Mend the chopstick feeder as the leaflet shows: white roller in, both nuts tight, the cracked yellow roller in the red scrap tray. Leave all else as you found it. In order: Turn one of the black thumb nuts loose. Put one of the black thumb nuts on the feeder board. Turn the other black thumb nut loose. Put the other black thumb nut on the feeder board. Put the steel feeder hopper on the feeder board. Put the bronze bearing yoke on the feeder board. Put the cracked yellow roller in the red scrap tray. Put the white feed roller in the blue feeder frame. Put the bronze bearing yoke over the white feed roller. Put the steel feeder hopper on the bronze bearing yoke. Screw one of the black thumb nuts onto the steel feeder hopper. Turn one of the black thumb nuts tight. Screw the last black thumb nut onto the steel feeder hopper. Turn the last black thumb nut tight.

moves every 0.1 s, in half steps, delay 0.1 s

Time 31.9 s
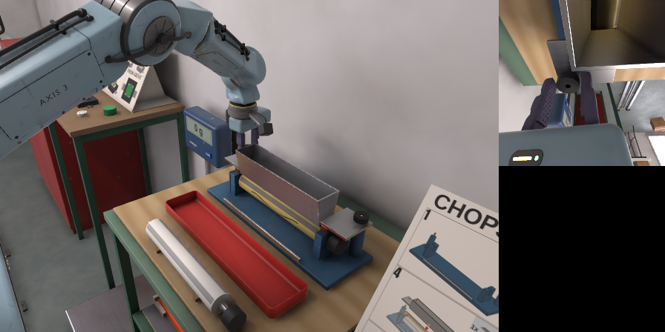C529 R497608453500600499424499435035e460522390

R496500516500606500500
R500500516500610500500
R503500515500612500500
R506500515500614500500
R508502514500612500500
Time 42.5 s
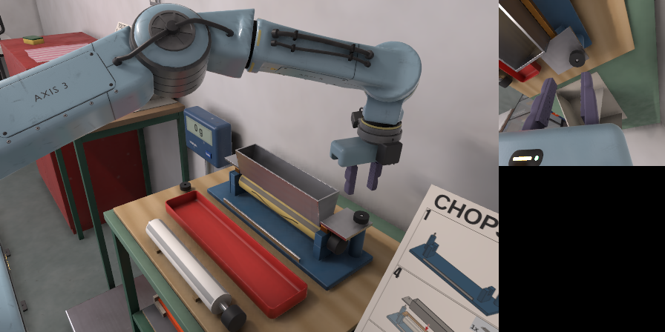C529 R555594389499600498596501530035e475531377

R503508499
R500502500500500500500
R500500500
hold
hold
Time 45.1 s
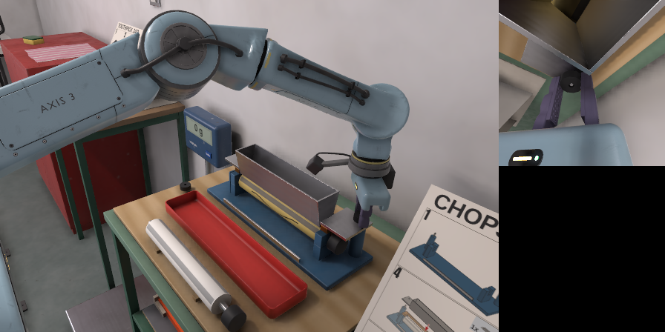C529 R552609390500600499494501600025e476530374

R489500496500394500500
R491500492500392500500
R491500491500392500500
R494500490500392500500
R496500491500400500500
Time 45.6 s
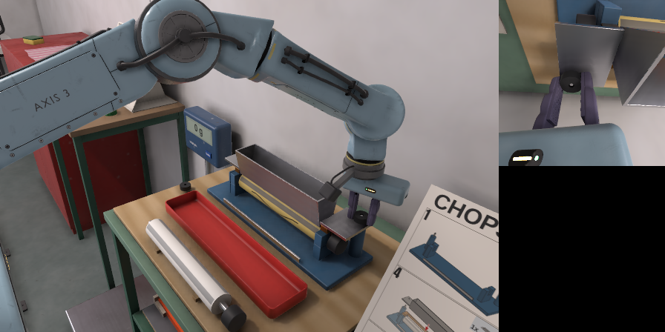C529 R549609389500600499418500557025e477524369

R498500495500438500500
hold
R500500500
hold
R500500500500500500510
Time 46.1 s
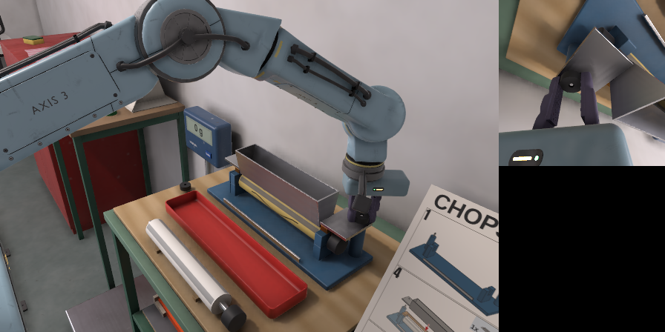C529 R549609387500600499400500503025e479522365

R497500501
R495500502500508500500
R496500507500546500500
R500500512500588500500
R504502514500606500500
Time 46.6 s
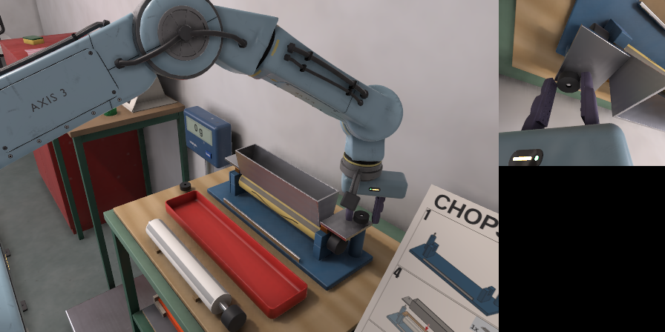C529 R548609388500600499404500527035e478522366

R508500514500608500500
R512500511500608500500
R514502508500610500500e496532528
R515500506500608500500e498534524
R515500502500608500500e502532517
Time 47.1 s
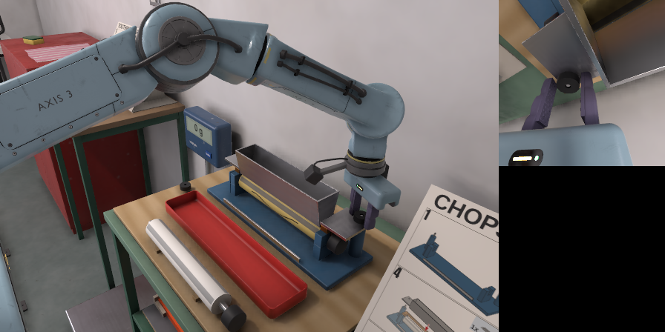C529 R551609391500600499473501596035e476528374

R515500497500610500500e502530513
R516500495500610500500
R515502494502608501500
R512502491502608501500
R510500487500608500500
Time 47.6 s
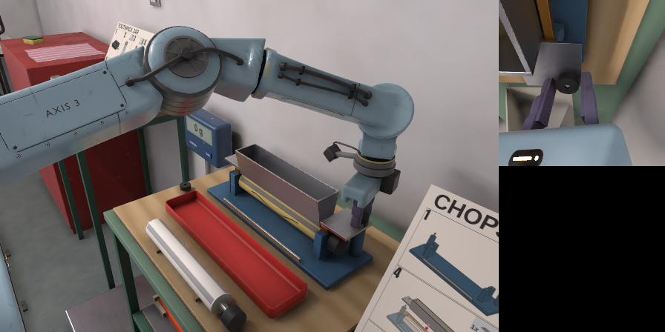C529 R555609390500600499569501572035e477536377

R506500485500610500500
R504500484500610500500
R501500482500610500500
R497502485500608500500e493514517
R494500485500608500500e491516520
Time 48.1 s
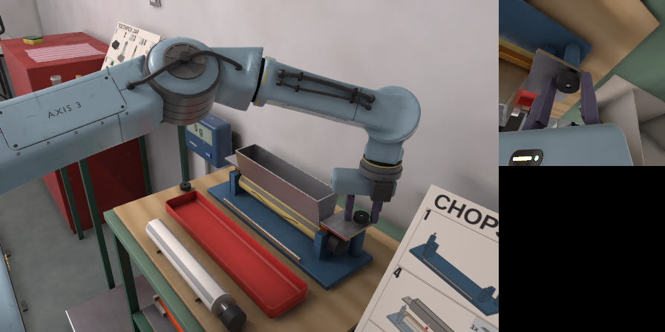C529 R556609386500600498597500477035e477540379

R490500490502610501500e486512522
R487500495500602500500
R492500498500562500500
R497500501501522498500
hold
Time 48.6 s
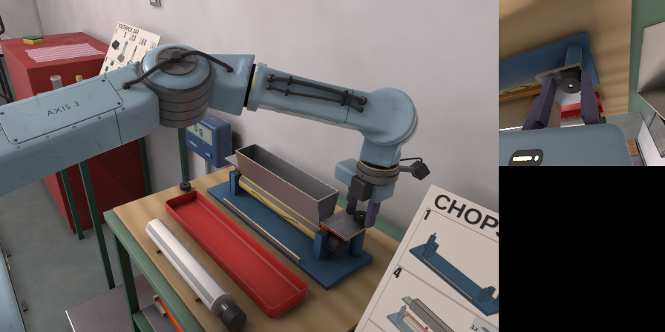C529 R554609384500600499552499414035e473543384

hold
R499500502500494500465
R499500502499484502500
R502500505499448502500
R506500510500412500500
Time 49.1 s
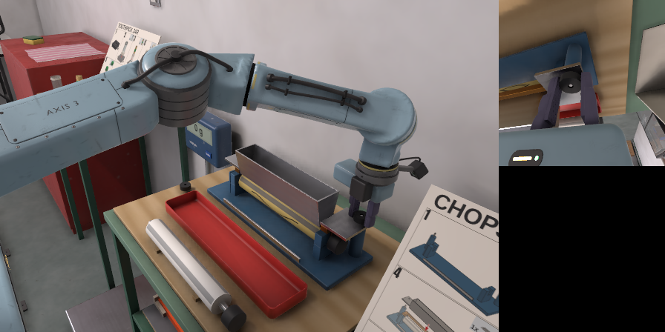C529 R554609385500600498559499419027e473543384

R505500512500392500500
R505500512502390501500
R502500513502388501500
R499500513500390500500
R498500512500390500500e502488492
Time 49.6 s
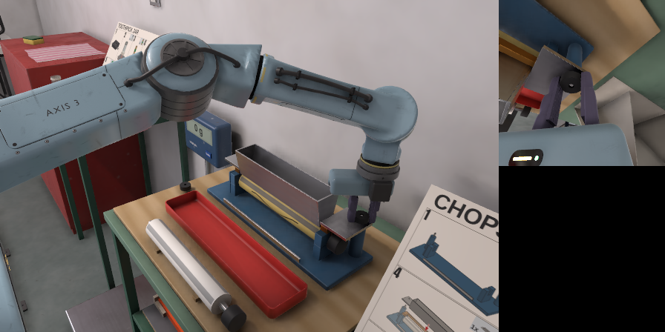C529 R555609387500600499600500505025e476539379

R496500511500390500500e498488495
R492500509500390500500
R491500509500392500500
R490500506500392500500
R488500505500390500500
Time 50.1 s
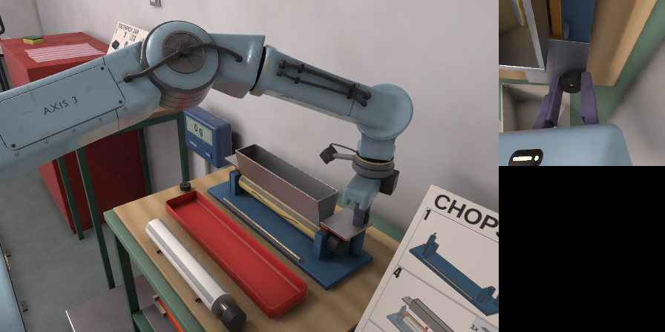C529 R553609390500600499547501588025e476535377

R487500502500390500500
R488500500500392500500
R489500496500392500500
R490500494500392500500
R491500492500392500500e502478480
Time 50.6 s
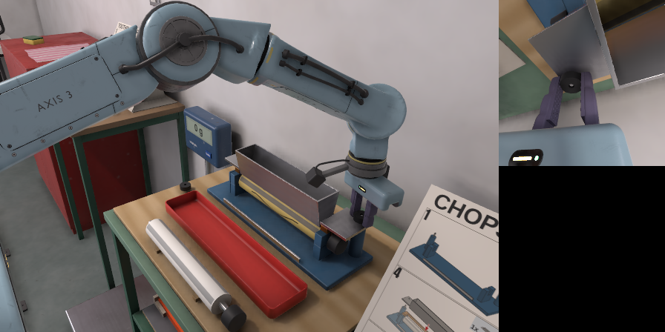C529 R550609390500600499449501586025e477528372

R493500492500390500500
R494500490500390500500
R496500491500398500500
R498500495500436500500
hold
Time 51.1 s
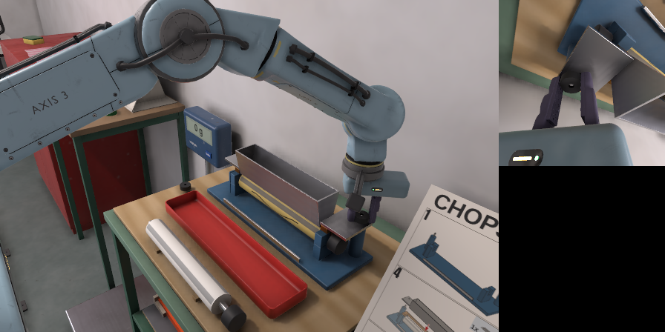C529 R549609387500600498400500507025e478523366

hold
hold
R497500501500500500510
R495500502500508500500
R496500507500546500500
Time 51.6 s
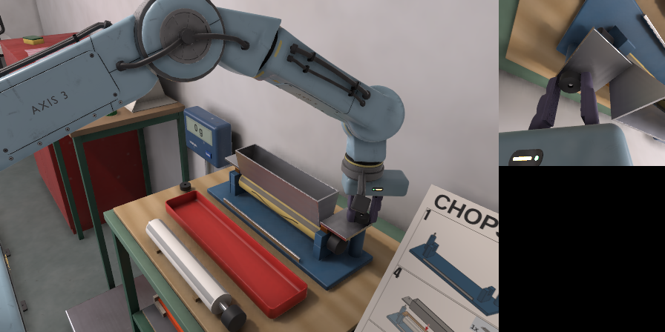C529 R548609388500600498400500504034e478522365

R500500512500586500500
R504500514500606500500
R508500514500610500500
R512500511500608500500
R514502508500610500500e496532528
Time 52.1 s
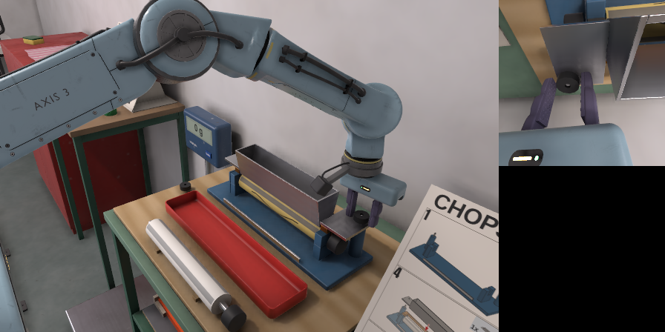C529 R549609391500600499436501577035e476525371

R515500506500610500500e496532523
R515500502500608500500e502532517
R515500497500610500500
R516500495500610500500
R513502493502608501500
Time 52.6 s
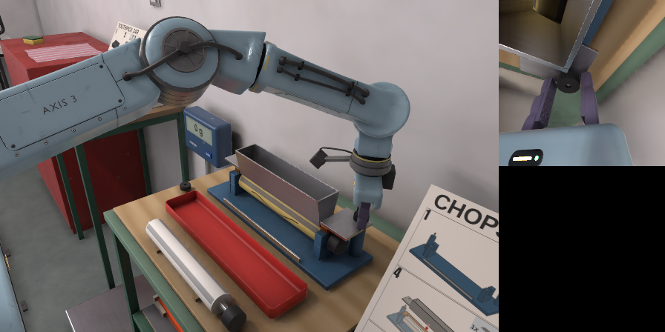C529 R553609391500600498534502594035e476533376

R512502491502608501500
R510500487500610500500
R508500486500608500500
R504500484500608500500
R501500482500610500500e494514515
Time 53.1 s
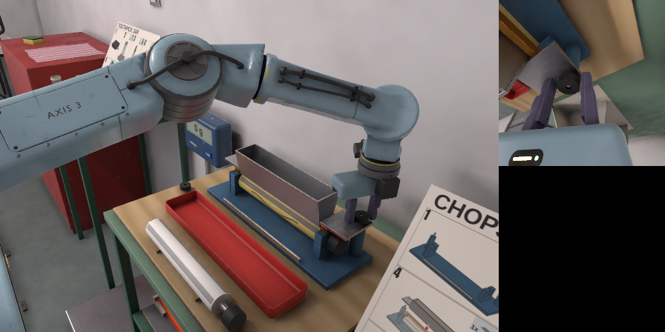C529 R556609388500600499598501519035e477539378

R497500485500610500500e492516518
R493500487500610500500
R491500488500608500500
R488500493500600500500
R492502498500564500500
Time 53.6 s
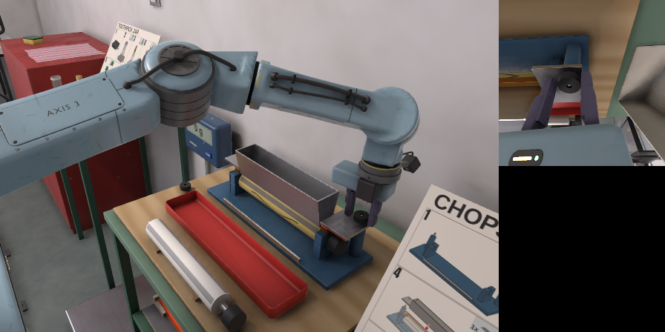C529 R554608385500600498567499426035e475542382

R496500500
hold
hold
R499500502500496500465
R501500503500486500500
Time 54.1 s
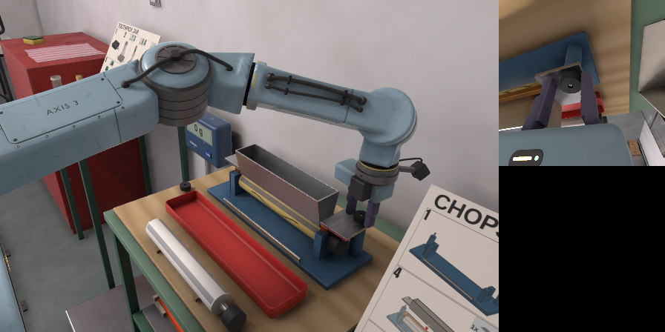C529 R554608384500600498552499415035e473543384

R503500506500448500500
R506500510500410500500
R505500512500394500500
R504500514502390501500e508492486
R502500513502388501500
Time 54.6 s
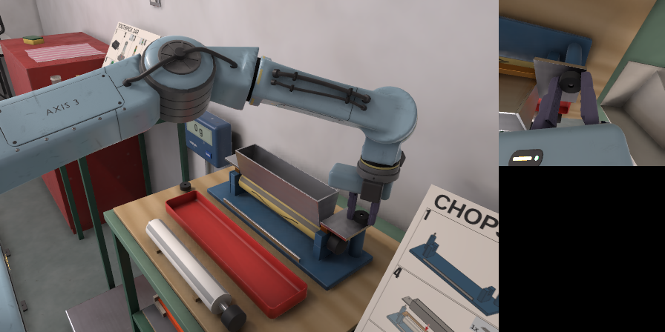C529 R555609386500600498594499465026e475540381

R499500513500390500500
R496500511500390500500
R493500512500392500500
R491500511500390500500
R491500509500390500500
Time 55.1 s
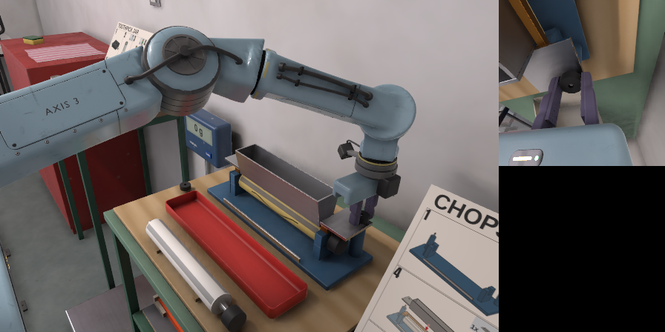C529 R555609389500600499578501562026e476537378

R488500505500390500500
R488500505500392500500
R487500502500392500500
R487500499500390500500e497476489
R489500496500390500500
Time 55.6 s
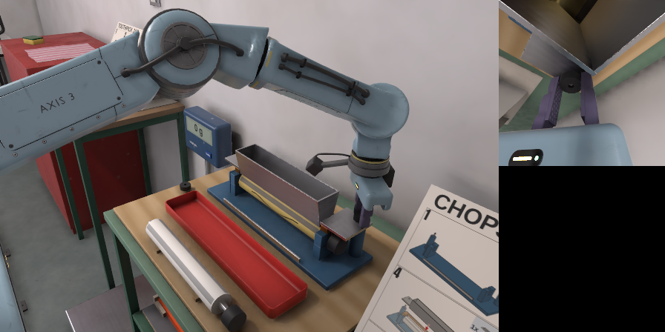C529 R552609390500600499487501599026e477530374

R490500494500392500500
R491500492500392500500
R491500491500392500500
R494500490500392500500
R497500489500398500500
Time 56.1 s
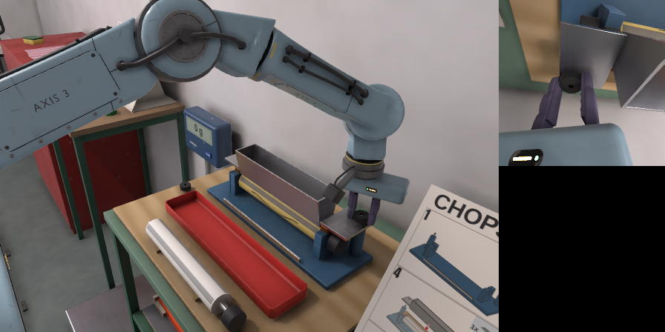C529 R549609389500600499408500540026e477524369

R499500493500438500500
hold
R500500500500496500500
hold
hold
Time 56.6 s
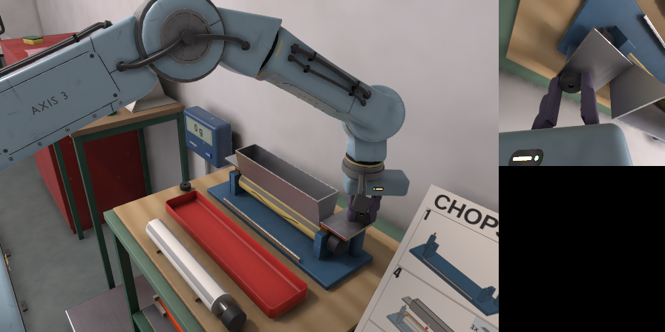C529 R549609387500600498400500503026e479522364

R497500501500500500510
R495500502500508500509
R496500507500548500500
R500500512500590500500
R506500515500606500500
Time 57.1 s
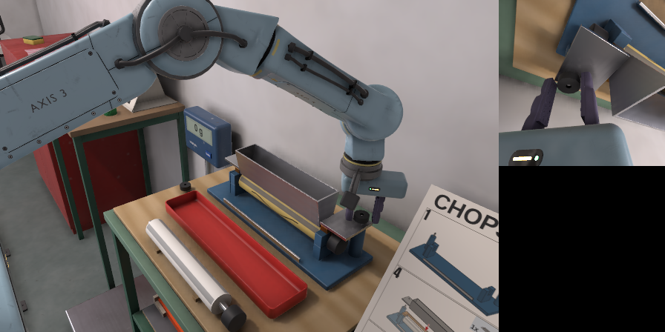C529 R548609388500600499404500527035e478522366

R508500514500612500500e489524535
R512500511500612500500e491528532
R513502510500610500500e497532526
R516500504500610500500
R515500502500612500500
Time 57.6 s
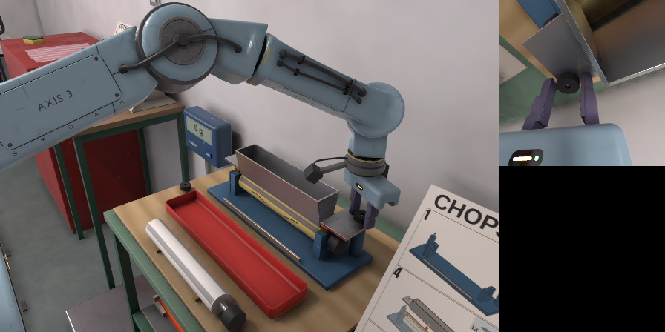C529 R551609391500600499475501597035e476528374

R514500499500610500500
R516500495500612500500
R514502492502612501500
R513500489502610501500
R510500487500610500500
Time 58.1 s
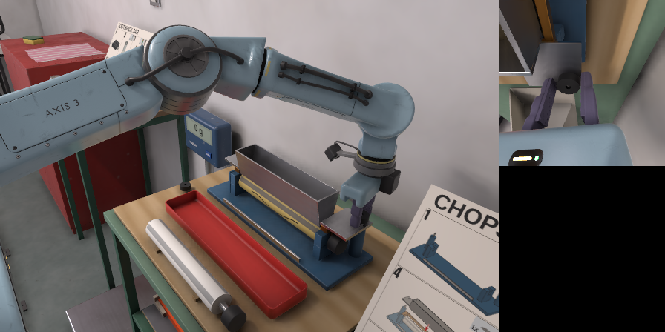C529 R555609390500600499572501569035e477536377

R506500485500610500500
R503502483500612500500e497518514
R501500482500612500500
R496500486500612500500
R494500485500614500500
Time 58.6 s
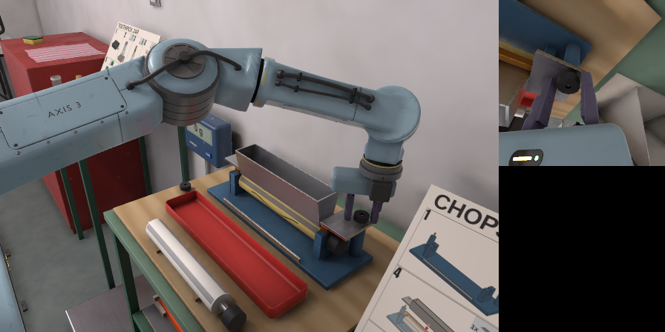C529 R556608386500600498596500472035e476541379

R492500486500616500500
R486502492500614500500
R485500498500602500500e483516527
R490500501500560500500
R497500501
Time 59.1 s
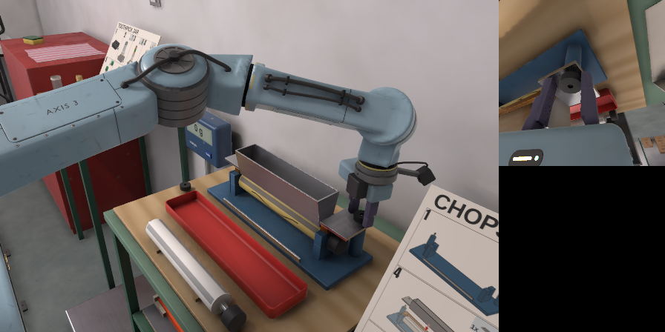C529 R553608384499600498529499404035e473544385

hold
hold
R499500502500496500465
R501500503500486500500
R504500505500446500500
